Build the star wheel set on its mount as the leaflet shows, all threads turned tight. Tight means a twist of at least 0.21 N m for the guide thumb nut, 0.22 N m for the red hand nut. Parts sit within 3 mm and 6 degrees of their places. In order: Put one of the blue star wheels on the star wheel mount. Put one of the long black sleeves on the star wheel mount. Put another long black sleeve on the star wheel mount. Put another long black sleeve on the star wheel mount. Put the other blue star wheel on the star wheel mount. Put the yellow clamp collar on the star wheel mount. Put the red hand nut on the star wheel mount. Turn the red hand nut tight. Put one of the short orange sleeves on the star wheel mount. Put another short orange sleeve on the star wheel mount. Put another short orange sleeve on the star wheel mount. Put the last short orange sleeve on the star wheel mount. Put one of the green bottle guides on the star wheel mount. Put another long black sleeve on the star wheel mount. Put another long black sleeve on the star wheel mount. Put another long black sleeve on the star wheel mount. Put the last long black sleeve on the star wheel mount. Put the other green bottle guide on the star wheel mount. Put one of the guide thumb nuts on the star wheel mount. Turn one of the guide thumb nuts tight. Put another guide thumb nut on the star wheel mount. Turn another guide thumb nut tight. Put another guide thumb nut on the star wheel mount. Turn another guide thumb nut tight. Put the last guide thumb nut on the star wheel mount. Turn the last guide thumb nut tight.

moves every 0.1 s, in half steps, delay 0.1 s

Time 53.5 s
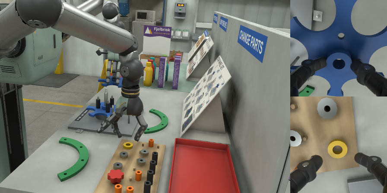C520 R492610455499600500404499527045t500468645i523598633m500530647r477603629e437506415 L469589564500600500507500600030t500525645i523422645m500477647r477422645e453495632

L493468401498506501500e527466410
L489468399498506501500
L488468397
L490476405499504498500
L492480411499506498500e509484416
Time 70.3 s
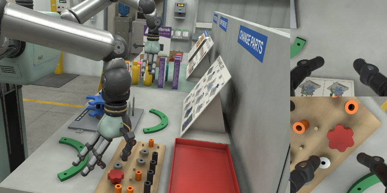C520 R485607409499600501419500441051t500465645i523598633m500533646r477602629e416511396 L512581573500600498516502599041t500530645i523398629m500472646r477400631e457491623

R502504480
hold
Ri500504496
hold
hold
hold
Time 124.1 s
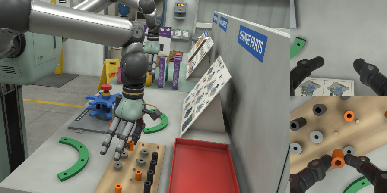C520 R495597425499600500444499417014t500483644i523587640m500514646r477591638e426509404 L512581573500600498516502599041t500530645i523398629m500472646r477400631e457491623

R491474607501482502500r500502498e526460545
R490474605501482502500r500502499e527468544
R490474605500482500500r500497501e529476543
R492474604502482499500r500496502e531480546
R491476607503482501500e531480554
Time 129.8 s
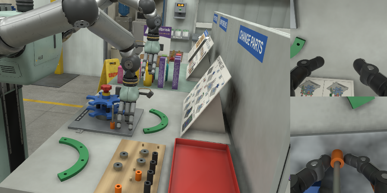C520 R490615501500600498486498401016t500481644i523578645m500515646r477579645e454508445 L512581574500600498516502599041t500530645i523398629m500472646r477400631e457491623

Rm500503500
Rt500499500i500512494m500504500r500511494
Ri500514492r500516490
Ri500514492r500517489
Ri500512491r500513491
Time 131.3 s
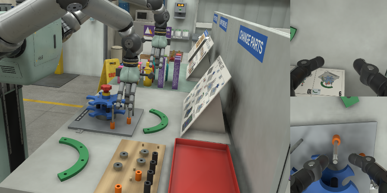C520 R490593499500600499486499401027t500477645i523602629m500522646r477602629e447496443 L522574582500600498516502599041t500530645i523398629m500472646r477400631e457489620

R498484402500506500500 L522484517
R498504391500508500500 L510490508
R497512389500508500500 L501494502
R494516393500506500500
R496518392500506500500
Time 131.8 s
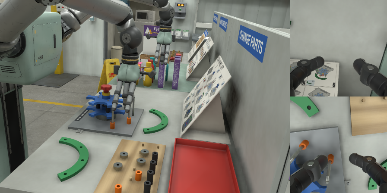C520 R490588475500600499479499402029t500476645i523602629m500523646r477602629e437493426 L527571587500600498516502599041t500530645i523398629m500472646r477400631e458488617

R498520395500508500500e470516452
R499522397500508500500
R498522398500508500500
R497524396498508501500
R497524393498508501500
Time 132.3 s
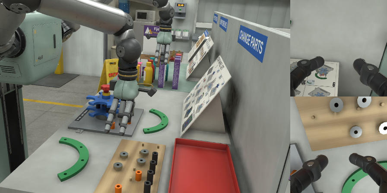C520 R490594446500600500473500404029t500476645i523602629m500523646r477602629e427498411 L527571587500600498516502599041t500530645i523398629m500472646r477400631e458488617

R497524396500506500500
R498526398499506498500e479534466
R498528398499508498500e484536470
R497526405500508500500
R498522409500506500500
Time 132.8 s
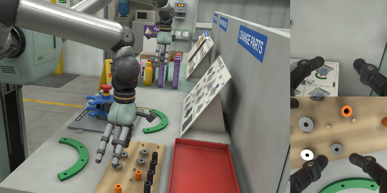C520 R490601417500600500466500406029t500476645i523602629m500523646r477602629e420507401 L527570586500600499516501599041t500530645i523398629m500472646r477400631e458488617

R497518424497506499500e499530487
R498516436497504499500e503530489
R497514450500504500500
R497510462
R497504480
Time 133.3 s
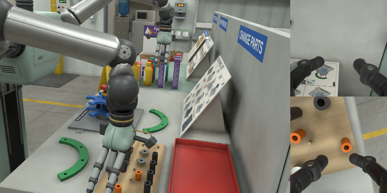C520 R490607396499600501462500408029t500476645i523602629m500523646r477602629e419513397 L527570586500600499516501599041t500530645i523398629m500472646r477400631e458488617

R499500494
hold
hold
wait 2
R498496504
R499496506 L497500502
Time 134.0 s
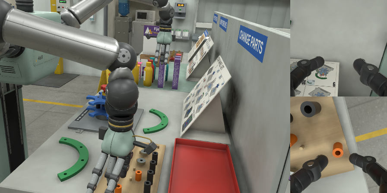C520 R490608394499600501461500408029t500476645i523602629m500523646r477602629e419514397 L527570586500600499516501599041t500530645i523398629m500472646r477400631e458488617

hold
hold
hold
R498512501
R497524502
R497526502
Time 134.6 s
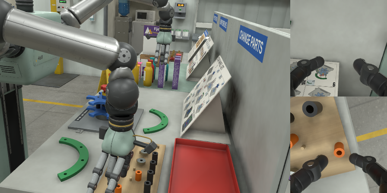C520 R490609394499600501461500408029t500476645i523602629m500523646r477602629e419514397 L527571586500600499516501599041t500530645i523398629m500472646r477400631e458488617

R498524501t500501500m500499500
R498518501t500504500m500496500
R498510501
Rt500504500m500496500
R497500502t500504500m500496500
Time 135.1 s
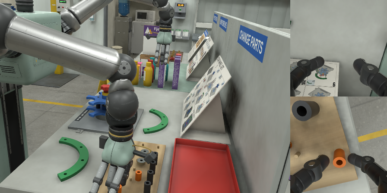C520 R490615394499600501461500408024t500478645i523602629m500520646r477602629e420517396 L527571586500600499516501599041t500530645i523398629m500472646r477400631e458488617

Rt500504500m500496500
Rt500499500m500499500
Rt500503499i500498502m500495498r500498502
Rt500501500i500501500m500499500r500501500
Rt500500501
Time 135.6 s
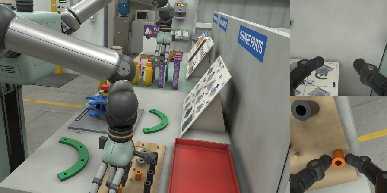C520 R490615394499600501461500408016t500482644i523602629m500515646r477602630e420517396 L527571586500600499516501599041t500530645i523398629m500472646r477400631e458488617

R498494501t500503499i500498502m500495499r500498501
R498474504i500495504r500495504
R498452515500496500500t500504499i500494505m500494498r500495504
R500448545499490498500i500495504r500497502
R501456577500484500500i500494504
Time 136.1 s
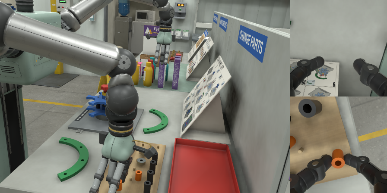C520 R490610395499600501462500407013t500483644i523598633m500514646r477595636e419515396 L527571586500600499516501599041t500530645i523398629m500472646r477400631e458488617

R502462598500480500500i500495504r500501499
R502466605500478500500i500495503
R503470607500478500500
R502472609501478502500
R499472609501478502500t500504499i500497502
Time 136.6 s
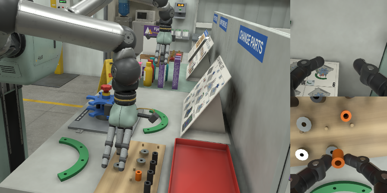C520 R491600420500600500480500402013t500483645i523590639m500514646r477590639e422509400 L527571586500600499516501599041t500530645i523398629m500472646r477400631e458488617

R500474610500478500500
R502476609500478500500
R501476608503478501500
R501476612503476501500e538466561
R502478609502476499500e535456572
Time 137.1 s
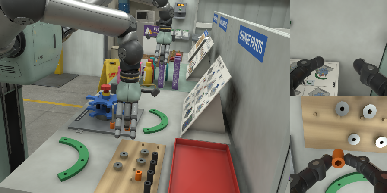C520 R492594450499600500501500400013t500483645i523587641m500514646r477590639e431503411 L527571587500600499516501599041t500530645i523398629m500472646r477400631e458488617

R501476608500478500500
R501478608500478500500
R501480608502478499500
R501482608503478501500
R502482609503478501500 L497498499
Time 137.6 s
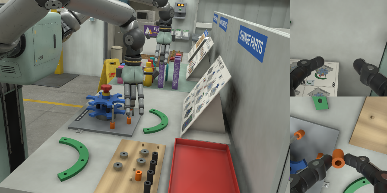C520 R492588480499600500522500402013t500483645i523587641m500514646r477590639e441495430 L527571587500600499516501599041t500530645i523398629m500472646r477400631e458488617

R502484609500478500500
R501486603500480500500
R501488596502480499500
R502492583502482499500
R499498571502486499500
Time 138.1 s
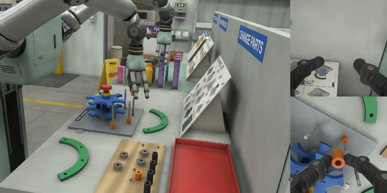C520 R493585509499600500541500409013t500483645i523587641m500514646r477590639e448493452 L527571587500600498516502599041t500530645i523398629m500472646r477400631e458488617

R499510548502490499500
R498518527502492499500
R499514510
R498504501
hold
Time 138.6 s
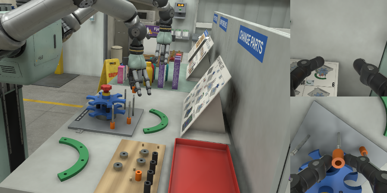C520 R494587521499600500549501413013t500483645i523587641m500514646r477590639e451495462 L527571587500600498516502599041t500530645i523398629m500472646r477400631e458488617

hold
hold
hold
R497498495
R496498493
hold
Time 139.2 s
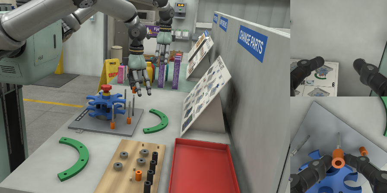C520 R494587521499600501549501413013t500483645i523587641m500514646r477590639e451495461 L527571587500600498516502599041t500530645i523398629m500472646r477400631e458488617

hold
hold
R497504499497500499500
R497510499
R497510499497500499500
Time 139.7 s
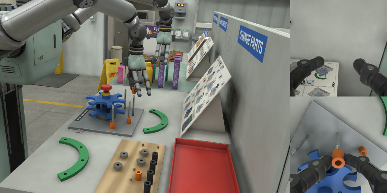C520 R494588521499600499549500413013t500483645i523587641m500514646r477590639e451495462 L527571587500600498516502599041t500530645i523398629m500472646r477400631e458488617

R496508498
R496506498
R496506498
R499506498
R499506498
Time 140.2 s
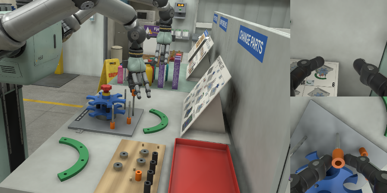C520 R493591521499600499549499413013t500483645i523587641m500514646r477590639e452496462 L527571587500600498516502599041t500530645i523398629m500472646r477400631e458488617

R497504499
hold
hold
hold
R497508499t500506498i500498501m500491497r500502498
R497520499i500497502m500490497r500501499e504508507
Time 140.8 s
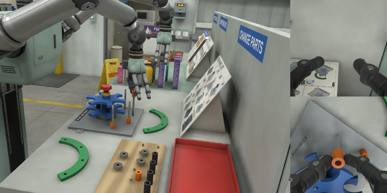C520 R494591521500600499549499413013t500483645i523587641m500514646r477590639e452497463 L527571587500600498516502599041t500530645i523398629m500472646r477400631e458488617

R496532498t500507497i500496502m500490496r500501500
R496538498i500496502m500490496r500501499
R499542498
R498542497i500497501m500489496r500499501
R496542498i500496501r500496502
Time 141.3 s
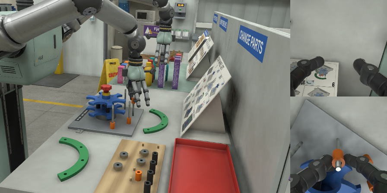C520 R493601521499600499549499413012t500484644i523582643m500513646r477588640e454501463 L527571587500600498516502599041t500530645i523398629m500472646r477400631e458488617

R496542498
R499542498
R497540499t500507498i500499501r500497502
R496530498r500496502
R496516498t500505498m500492497r500497501
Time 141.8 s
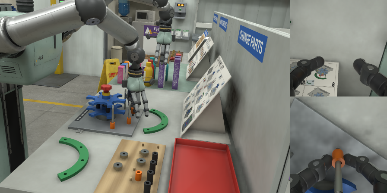C520 R494612521499600498549499413012t500484644i523578644m500513646r477584642e457508464 L527571587500600498516502599041t500530645i523398629m500472646r477400631e458488617

R498506497t500502499i500500499m500497499r500501499
Rt500499500i500500499m500501500r500503498
hold
Rt500499500m500501500
Rt500499500m500501500r500501500
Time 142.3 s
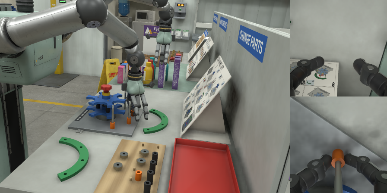C520 R493615521500600499549499413015t500482645i523578644m500515646r477583642e458509464 L527571587500600498516502599041t500530645i523398629m500472646r477400631e458488617

R497498499t500497500i500504499m500504500r500503499
Rt500495500m500505500
Rt500496500i500505498r500503498
Rt500498500i500511493r500509494
Ri500516490m500502500r500511492
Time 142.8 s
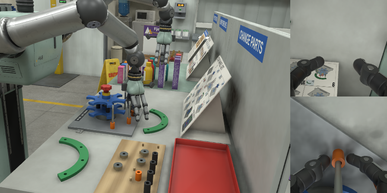C520 R493615521499600499549499413023t500478645i523582643m500519646r477587641e458509464 L527571587500600498516502599041t500530645i523398629m500472646r477400631e458488617

Ri500515490r500511492
Ri500511493r500508493
Ri500506495r500505495
Rr500503497
R499494498i500502498
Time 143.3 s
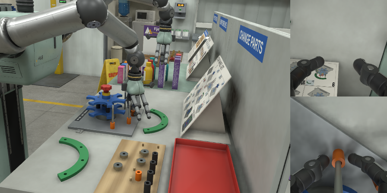C520 R493615521500600499549499413025t500478645i523600631m500521646r477600631e458509464 L527571587500600498516502599041t500530645i523398629m500472646r477400631e458488617

R499468498
R497436499
R496410498
R497402495500502500500t500498500m500502500
R500408477500506500500
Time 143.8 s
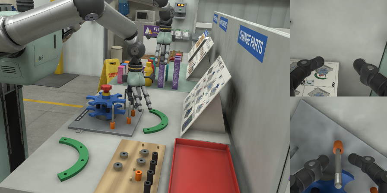C520 R494603521500600499549499413026t500478645i523602629m500521646r477602629e455502463 L527571587500600498516502599041t500530645i523398629m500472646r477400631e458488617

R502422454500512500500t500498500
R504456422500520500500
R505486398500524500500
R507504387500526500500
R507512390500526500500
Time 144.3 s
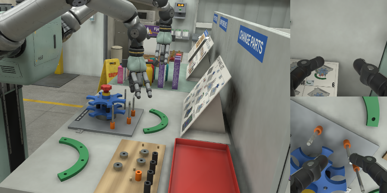C520 R495587506500600499537499407029t500476645i523602629m500523646r477602629e448494450 L527571587500600498516502599041t500530645i523398629m500472646r477400631e458488617

R505516391500526500500
R504518389500524500500
R504520389500524500500
R508520391500526500500e478514445
R507522390500526500500
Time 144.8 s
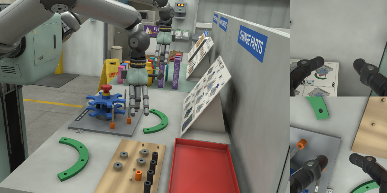C520 R497591476500600499514499401030t500476645i523602629m500523646r477602629e442498429 L527571587500600498516502599041t500530645i523398629m500472646r477400631e458488617

R506522393500526500500
R506526393500526500500
R507524394499524498500
R506526393499526498500
R506526393500526500500
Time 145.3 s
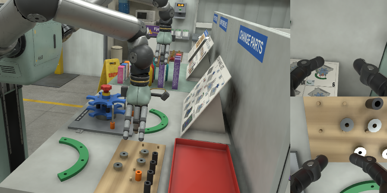C520 R500598446500600500490500401030t500476645i523602629m500523646r477602629e435503415 L527571587500600498516501599041t500530645i523398629m500472646r477400631e458488617

R506524400500524500500
R505524405498522501500
R504520420497520499500
R503518432499518498500e500514493
R501512445499512498500
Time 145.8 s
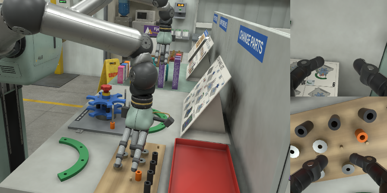C520 R502605420499600500468500405030t500476645i523602629m500523646r477602629e432510408 L527571587500600499516501599041t500530645i523398629m500472646r477400631e458488617

R502508458499508498500
R501504478500506500500
hold
hold
hold
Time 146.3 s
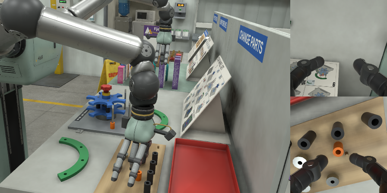C520 R503608410499600500461500408030t500476645i523602629m500523646r477602629e431512407 L527571587500600499516501599041t500530645i523398629m500472646r477400631e458488617

hold
hold
R498498504
hold
hold
hold
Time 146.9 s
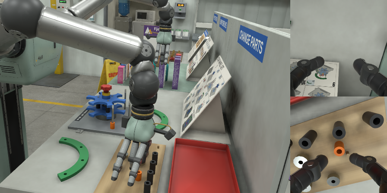C520 R503608411499600500461500408030t500476645i523602629m500523646r477602629e431511407 L527571587500600499516501599041t500530645i523398629m500472646r477400631e458488617

R498512501
R497524499e510530496
R497528499
R497526499t500501500m500499500
R498518501t500505500m500496500
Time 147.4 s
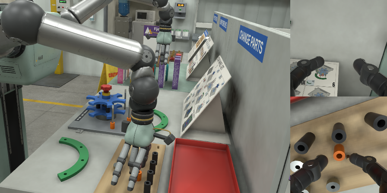C520 R503612411499600500461500408030t500476645i523602629m500523646r477602629e432516406 L527571587500600499516501599041t500530645i523398629m500472646r477400631e458488617

R498510501
R498504501t500505500m500496500
Rt500505500m500496500
Rt500504500m500496500
Rt500501500m500499500
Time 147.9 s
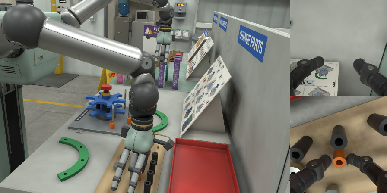C520 R503615411499600500461500408019t500481645i523602629m500518646r477602629e432517406 L527571587500600499516501599041t500530645i523398629m500472646r477400631e458488617

Rt500504499i500498502m500494498r500497502
Ri500495504m500494498r500495504
R498494501t500504499i500494505r500495504
R498474504500504500500i500494505r500496503
R496452512499510498500i500494504r500495504
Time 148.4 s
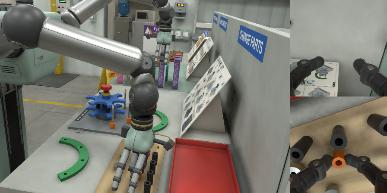C520 R503615411499600500461500408013t500484645i523598632m500515646r477598632e432517406 L527571587500600499516501599041t500530645i523398629m500472646r477400631e458488617

R492444540499524498500i500493505m500495499
R487450570500540500500i500494504r500496503
R484456588501550502500i500495503r500495504
R485458597500554500500t500504499i500496503r500495504e515476524
R484460599500554500500m500494498r500495504e516462533
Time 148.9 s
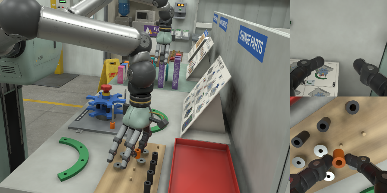C520 R501602424500600500437500423013t500484645i523589639m500515646r477592637e431512406 L527571587500600499516501599041t500530645i523398629m500472646r477400631e458488617

R482462600500556500500e517458539
R480462604501558502500r500499500e521466541
R482464603501556502500r500501499e521466546
R483468602500556500500e522468547
R483468602500558500500r500499500e523466552
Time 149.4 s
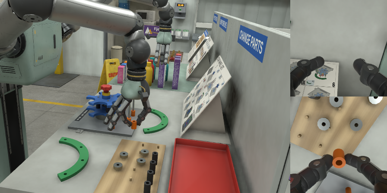C520 R497592451500600500407499464013t500484645i523587641m500515646r477588640e434501415 L527571587500600499516501599041t500530645i523398629m500472646r477400631e458488617

R482468603502556499500e522470555
R482470603502556499500e521470560
R482472603501556502500e524478561
R483472605501556502500e523478568
R483476602500556500500e520478570
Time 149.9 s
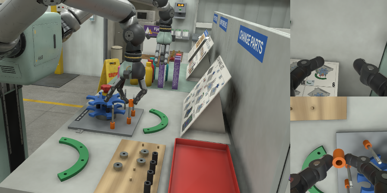C520 R492584480499600499401500517013t500484645i523587641m500515646r477587640e439493430 L527571587500600499516501599041t500530645i523398629m500472646r477400631e458488617

R483478602500556500500e522488569
R483480605502556499500e519488573
R480484604502556499500e517488577
R482486603500556500500e520498577
R482490603500556500500e516502582
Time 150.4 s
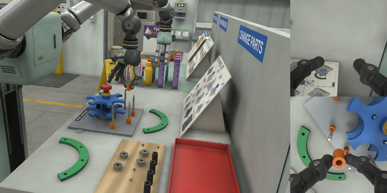C520 R488579509499600499423500564013t500484645i523587641m500515646r477587640e444488450 L527571587500600499516501599041t500530645i523398629m500472646r477400631e458488617

R483498598502554499500e510502581
R485506589502550499500e512510573
R486520572502544499500
R489532554500534500500
R493536530500524500500
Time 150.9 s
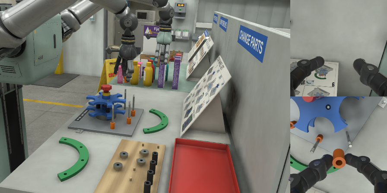C520 R484580535499600499462500593013t500484645i523587641m500515646r477587640e448490470 L527571587500600498516502599041t500530645i523398629m500472646r477400631e458488617

R496534512502516499500
R496520500502508499500
R496506498
hold
hold
